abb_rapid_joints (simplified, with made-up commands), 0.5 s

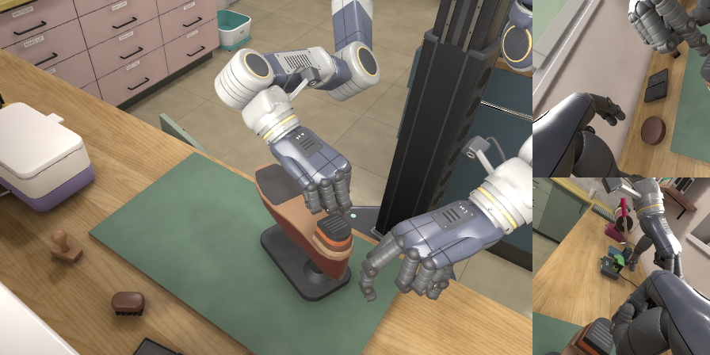R joints -35 78 45 42 10 -97 -67, 572 154 218, -7 32 -94, 5 95 32, 0, tips 27 47 84, 17 51 125, 6 44 79, -10 40 69, -24 38 67. L joints 63 96 -86 81 101 -43 -25, 628 306 229, 34 6 -94, -77 60 -24, 75, tips 15 -2 124, 24 -91 126, 7 -91 125, -10 -40 66, -21 -39 60. Torso joints 554. Base. Camera 969 412 718, -51 -52 -69, -72 69 0
T_ROB_R: MoveAbsJ [-34.6,78.4,44.7,41.6,10.1,-97.4,-67.4], v10, fine, tool0;
T_ROB_R: g_MoveTo 0.0;
T_ROB_R: Set_thumb [26.8,47.5,84.4];
T_ROB_R: Set_index [17.2,50.7,125.5];
T_ROB_R: Set_middle [6.1,43.8,79.3];
T_ROB_R: Set_ring [-10.5,40.0,69.3];
T_ROB_R: Set_little [-24.1,38.2,67.2];
T_ROB_L: MoveAbsJ [62.8,96.5,-85.9,80.6,101.2,-42.7,-25.1], v10, fine, tool0;
T_ROB_L: g_MoveTo 74.6;
T_ROB_L: Set_thumb [14.7,-1.7,124.2];
T_ROB_L: Set_index [23.7,-91.3,125.7];
T_ROB_L: Set_middle [6.8,-91.4,125.0];
T_ROB_L: Set_ring [-9.9,-40.0,65.9];
T_ROB_L: Set_little [-21.0,-38.7,59.9];
Set_torso [553.6];
Set_base [0.0,0.0,0.0];

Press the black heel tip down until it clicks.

T_ROB_R: MoveAbsJ [-34.7,76.3,44.9,41.9,10.7,-96.4,-68.7], v40, fine, tool0;
T_ROB_R: Set_thumb [21.7,43.9,81.0];
T_ROB_R: Set_index [17.3,48.2,124.8];
T_ROB_R: Set_middle [6.1,43.5,74.7];
T_ROB_R: Set_ring [-10.3,39.8,66.6];
T_ROB_R: Set_little [-22.5,38.4,59.8];
T_ROB_L: g_MoveTo 74.3;
T_ROB_L: Set_thumb [14.8,-1.8,124.3];
T_ROB_L: Set_index [23.7,-91.5,125.7];
T_ROB_L: Set_middle [6.7,-91.6,125.1];
T_ROB_L: Set_ring [-10.0,-40.0,65.4];
T_ROB_L: Set_little [-20.6,-38.7,60.0];
Set_base [0.0,-0.1,0.0];
